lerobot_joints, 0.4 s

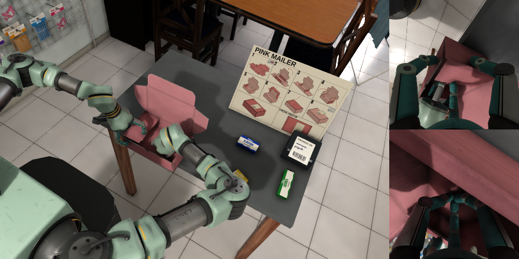R joints 75 32 -95 102 -133 63 61, 533 -45 817, 28 39 -88, -96 9 -26, 4, tips 0 -11 146, 7 4 144, -9 6 147. L joints 82 33 -93 114 -137 85 121, 486 66 872, 24 -22 -94, 49 87 -8, 72, tips 0 43 146, 38 -22 147, -38 -24 147. Torso joints 342. Base. Camera 30 -412 1753, 55 26 -80, 51 -86 7
{"right_j1.pos": 74.9, "right_j2.pos": 32.2, "right_j3.pos": -94.7, "right_j4.pos": 102.2, "right_j5.pos": -132.6, "right_j6.pos": 62.8, "right_j7.pos": 60.9, "right_grip.pos": 3, "right_thumb_x.pos": 0.0, "right_thumb_y.pos": -10.7, "right_thumb_z.pos": 146.5, "right_index_x.pos": 6.7, "right_index_y.pos": 4.2, "right_index_z.pos": 144.2, "right_middle_x.pos": -9.4, "right_middle_y.pos": 5.9, "right_middle_z.pos": 146.9, "left_j1.pos": 81.9, "left_j2.pos": 32.6, "left_j3.pos": -92.8, "left_j4.pos": 114.3, "left_j5.pos": -136.6, "left_j6.pos": 85.0, "left_j7.pos": 121.5, "left_grip.pos": 50, "left_thumb_x.pos": 0.0, "left_thumb_y.pos": 43.0, "left_thumb_z.pos": 146.3, "left_index_x.pos": 37.9, "left_index_y.pos": -21.8, "left_index_z.pos": 146.7, "left_middle_x.pos": -37.9, "left_middle_y.pos": -23.5, "left_middle_z.pos": 146.6, "t1.pos": 342.0, "forward.pos": 0.0, "left.pos": 0.0, "turn_left.pos": 0.0}

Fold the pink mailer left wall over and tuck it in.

{"right_j1.pos": 73.6, "right_j2.pos": 31.9, "right_j3.pos": -95.1, "right_j4.pos": 100.9, "right_j5.pos": -132.9, "right_j6.pos": 62.0, "right_j7.pos": 60.8, "right_grip.pos": 22, "right_thumb_x.pos": 0.0, "right_thumb_y.pos": -11.3, "right_thumb_z.pos": 146.8, "right_index_x.pos": 43.3, "right_index_y.pos": 23.1, "right_index_z.pos": 154.4, "right_middle_x.pos": -9.4, "right_middle_y.pos": 5.9, "right_middle_z.pos": 146.7, "left_j1.pos": 85.4, "left_j2.pos": 24.3, "left_j3.pos": -97.2, "left_j4.pos": 102.3, "left_j5.pos": -128.7, "left_j6.pos": 93.3, "left_j7.pos": 113.5, "left_grip.pos": 49, "left_thumb_x.pos": 0.0, "left_thumb_y.pos": 42.4, "left_thumb_z.pos": 146.3, "left_index_x.pos": 35.8, "left_index_y.pos": -21.0, "left_index_z.pos": 145.7, "left_middle_x.pos": -36.9, "left_middle_y.pos": -21.0, "left_middle_z.pos": 146.7, "t1.pos": 341.5, "forward.pos": 0.0, "left.pos": 0.0, "turn_left.pos": 0.0}
